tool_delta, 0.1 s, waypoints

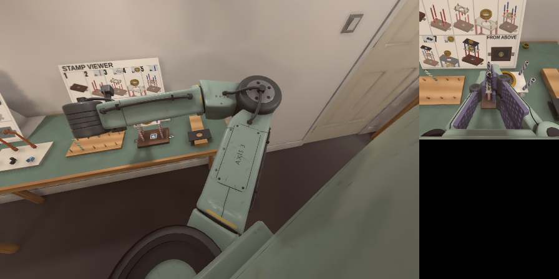R -298 339 441, -17 56 81, 98 0 21, 7. Base. Camera 514, 0 74 68, 100 0 0

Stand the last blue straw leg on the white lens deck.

R491500506500500500493 B500500500
